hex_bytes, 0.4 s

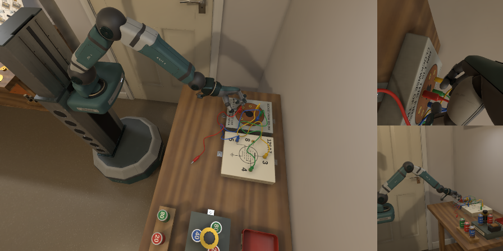R 195 695 500, 51 57 -65, 81 -6 59, 17, tips 15 24 107, 17 68 108, 6 44 66. Base. Camera 1556, -5 85 52, 100 5 0

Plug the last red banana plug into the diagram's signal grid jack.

60A6CD5C78A09EA98199A7F07DD8447FF818873800800835800800800
